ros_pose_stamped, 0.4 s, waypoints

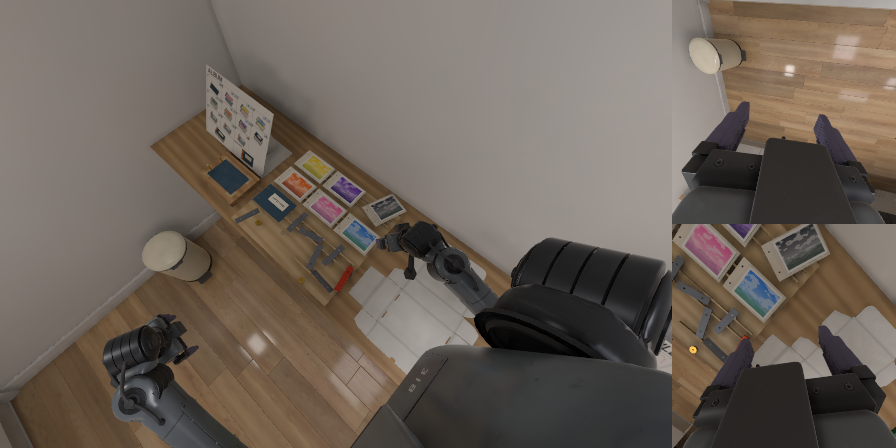R 250 -357 228, 27 -20 -94, -56 -83 2, 94. L 492 259 228, 18 4 -98, -98 6 -18, 94. Base. Head -46 67. Camera 201 -42 963, 28 -28 -92, -71 -70 0
right_pose: {position: {x: 0.2504, y: -0.3565, z: 0.2281}, orientation: {x: 0.942, y: -0.290, z: 0.160, w: 0.058}}
right_gripper: {position: 0.0940}
left_pose: {position: {x: 0.4917, y: 0.2594, z: 0.2280}, orientation: {x: -0.685, y: 0.722, z: -0.051, w: 0.080}}
left_gripper: {position: 0.0940}
base: {forward: 0.0000, left: 0.0000, turn_left: 0.000}
head: {pan: -0.796, tilt: 1.165}

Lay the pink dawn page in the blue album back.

right_pose: {position: {x: 0.2509, y: -0.3565, z: 0.2283}, orientation: {x: 0.942, y: -0.290, z: 0.160, w: 0.058}}
left_pose: {position: {x: 0.4932, y: 0.2597, z: 0.2284}, orientation: {x: -0.685, y: 0.722, z: -0.054, w: 0.080}}
base: {forward: 0.0156, left: 0.0221, turn_left: -0.130}
